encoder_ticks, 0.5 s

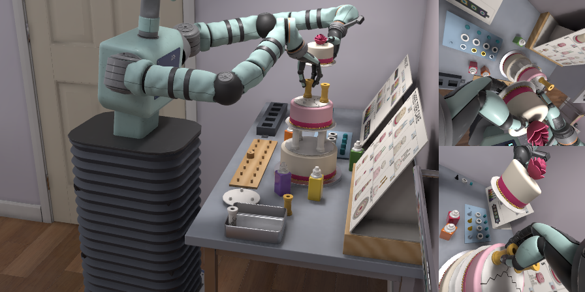R joints 91 20 -46 79 91 -99 56, 543 96 296, 1 0 -100, 72 69 0, 13, tips 13 26 104, 17 51 105, 4 53 105. L joints 90 60 -65 42 -86 137 -142, 566 254 366, -27 -96 5, 1 5 100, 54, tips 13 -9 105, 18 -76 106, 4 -75 105. Torso joints 243. Base. Camera 838 -1638 813, -30 87 -39, 95 32 0
3081,2277,1530,2951,3086,925,2687,13,13,26,104,17,51,105,4,53,105,3076,2728,1306,2521,1072,3604,434,54,13,-9,105,18,-76,106,4,-75,105,243,0,0,2048

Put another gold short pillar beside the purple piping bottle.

3093,2281,1534,2949,3100,915,2692,0,14,34,102,17,45,103,4,50,104,3075,2729,1307,2523,1074,3604,435,40,13,-35,100,17,-60,106,4,-61,103,243,0,0,2048
